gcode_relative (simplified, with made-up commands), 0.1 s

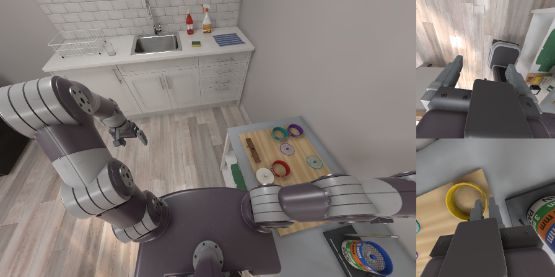R 40 -713 68, -1 -20 -98, -100 4 0, 17. L 389 329 232, 0 0 -100, 0 -100 0, 94. Base. Camera 11 -7 804, 55 -3 -83, -6 -100 0

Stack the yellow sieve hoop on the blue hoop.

T1 G91 G1 X-0.2 Y-0.5 Z-0.7
